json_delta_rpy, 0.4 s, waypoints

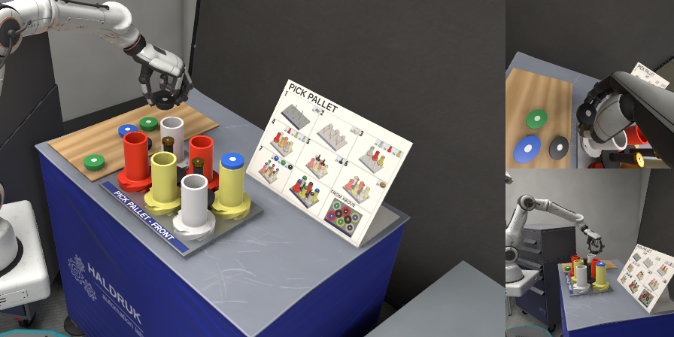R 606 367 170, 1 0 -100, 100 -9 1, 51, tips 21 29 176, 34 102 178, 9 102 178, -14 60 80, -31 59 72. Base. Camera 166 -1123 1053, 36 72 -59, 91 -41 6

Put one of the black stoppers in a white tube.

{"arm": {"position": {"x": -10.8, "y": -81.4, "z": 52.3}, "rotation": {"roll": -0.3, "pitch": 0.7, "yaw": 3.8}, "grip": 0.27, "thumb": {"thumb_x": 0.9, "thumb_y": 15.4, "thumb_z": -2.8}, "index": {"index_x": -1.0, "index_y": -8.7, "index_z": -2.2}, "middle": {"middle_x": 0.0, "middle_y": -7.6, "middle_z": -2.0}, "ring": {"ring_x": -1.0, "ring_y": 2.0, "ring_z": -1.0}, "little": {"little_x": 0.6, "little_y": -0.1, "little_z": -0.1}}, "base": {"forward": 0.0, "left": 0.2, "turn_left": 0.0}}
